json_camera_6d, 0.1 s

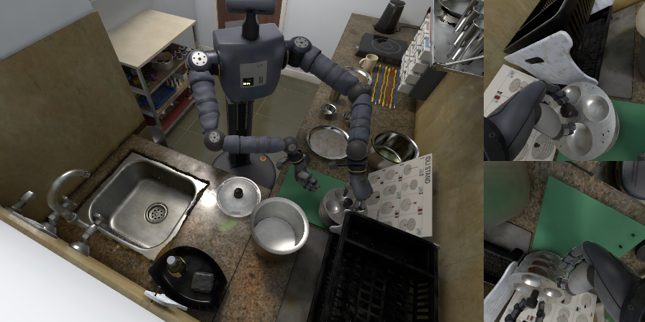R 318 114 1047, 75 63 -20, -17 46 87, 18, tips 15 30 124, 21 64 126, 4 63 125, -13 64 122, -28 66 109. L 430 160 966, -1 59 81, -31 -77 55, 44, tips 15 -17 124, 23 -75 125, 6 -76 125, -10 -40 63, -22 -39 57. Base. Camera 1028, 1 -59 -81
{"right": {"position": [0.318, 0.114, 1.047], "rotation": [-0.642, 0.619, -0.453, -0.166, 0.464, 0.870], "gripper": 0.018, "thumb": [0.015, 0.030, 0.124], "index": [0.021, 0.064, 0.126], "middle": [0.004, 0.063, 0.125], "ring": [-0.013, 0.064, 0.122], "little": [-0.028, 0.066, 0.109]}, "left": {"position": [0.430, 0.160, 0.966], "rotation": [-0.951, 0.243, -0.191, -0.309, -0.773, 0.553], "gripper": 0.044, "thumb": [0.015, -0.017, 0.124], "index": [0.023, -0.075, 0.125], "middle": [0.006, -0.076, 0.125], "ring": [-0.010, -0.040, 0.063], "little": [-0.022, -0.039, 0.057]}, "base": [0.000, 0.000, 0.000]}

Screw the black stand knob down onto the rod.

{"right": {"position": [0.318, 0.114, 1.047], "rotation": [-0.642, 0.619, -0.452, -0.166, 0.464, 0.870], "gripper": 0.018, "thumb": [0.015, 0.030, 0.125], "index": [0.021, 0.064, 0.126], "middle": [0.004, 0.063, 0.125], "ring": [-0.013, 0.064, 0.121], "little": [-0.028, 0.066, 0.109]}, "left": {"position": [0.429, 0.161, 0.965], "rotation": [-0.749, 0.531, -0.396, -0.663, -0.612, 0.432], "gripper": 0.043, "thumb": [0.015, -0.018, 0.124], "index": [0.023, -0.075, 0.125], "middle": [0.006, -0.077, 0.125], "ring": [-0.010, -0.040, 0.064], "little": [-0.022, -0.039, 0.059]}, "base": [0.000, 0.000, 0.000]}
